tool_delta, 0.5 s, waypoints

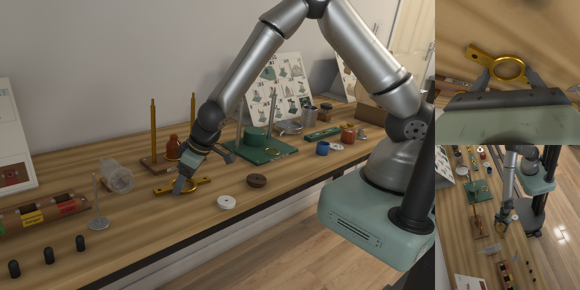R -69 487 801, -33 94 10, -28 1 -96, 79. Camera 1353, 2 42 91, 100 -6 0

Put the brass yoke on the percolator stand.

R480491458500500499490
